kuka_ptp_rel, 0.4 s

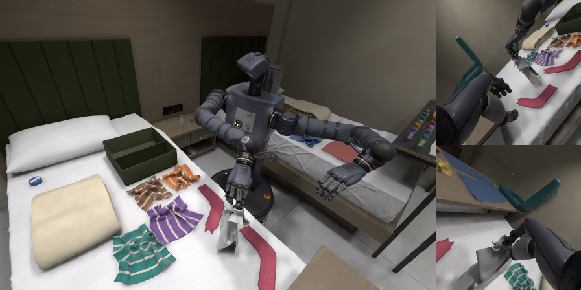R joints 96 -20 -87 57 42 -63 66, 610 285 875, 35 14 -93, 85 36 38, 0, tips 17 38 126, 22 52 126, 8 52 127, -13 47 122, -28 49 109. L joints 80 109 -62 100 130 -67 -42, 395 505 920, 22 -14 -97, -81 52 -26, 43, tips 15 -18 124, 21 -75 126, 4 -76 125, -13 -76 122, -27 -78 110. Torso joints 463. Base. Camera 1055 478 1437, -68 -47 -56, -60 79 7

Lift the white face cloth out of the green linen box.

R: PTP_REL {A1 -4.00, A2 0.13, A3 -2.61, A4 -1.57, A5 -5.03, A6 4.03, A7 2.42}
L: PTP_REL {A1 0.01, A2 0.03, A3 -0.07, A4 0.04, A5 0.02, A6 0.06, A7 -0.04}
L: GRIP(42.6)
